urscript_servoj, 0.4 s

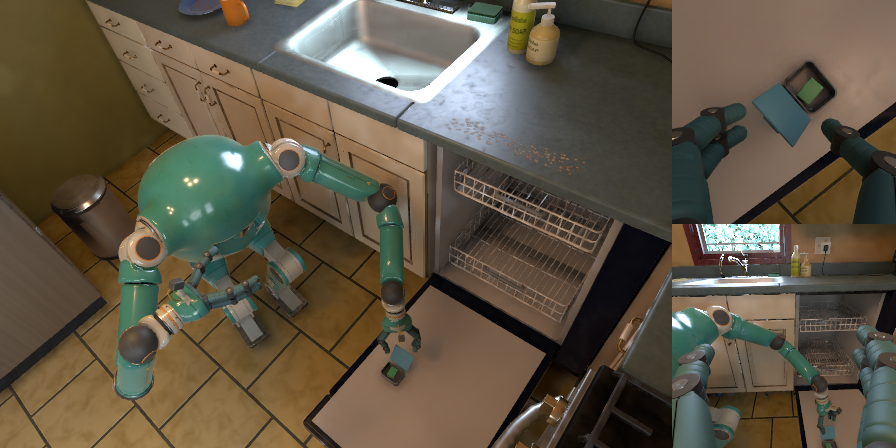R joints 85 55 12 114 129 -75 66, 458 -104 926, -15 99 -7, 99 15 3, 126, tips 0 -75 146, 12 74 147, -12 74 147. L joints 76 55 -53 83 -126 55 -79, 615 211 300, 25 -16 -95, -56 -83 -1, 69, tips 0 44 146, 12 -42 147, -12 -43 147. Torso joints 128. Camera 1118 -197 1729, -56 31 -77, 63 77 -15
servoj([1.4843, 0.9581, 0.2146, 1.9858, 2.2554, -1.3175, 1.1436]) # right
rq_move(0) # right
set_thumb([0.000, -0.075, 0.146]) # right
set_index([0.012, 0.074, 0.147]) # right
set_middle([-0.012, 0.074, 0.147]) # right
servoj([1.3207, 0.9517, -0.9259, 1.4425, -2.1932, 0.9660, -1.3814]) # left
rq_move(115) # left
set_thumb([0.000, 0.044, 0.146]) # left
set_index([0.012, -0.042, 0.147]) # left
set_middle([-0.012, -0.043, 0.147]) # left
set_torso([0.128])

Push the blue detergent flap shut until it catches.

servoj([1.3118, 0.9516, -0.9142, 1.4477, -2.2121, 0.9861, -1.3048]) # left
rq_move(114) # left
set_index([0.012, -0.043, 0.147]) # left
set_middle([-0.012, -0.044, 0.147]) # left
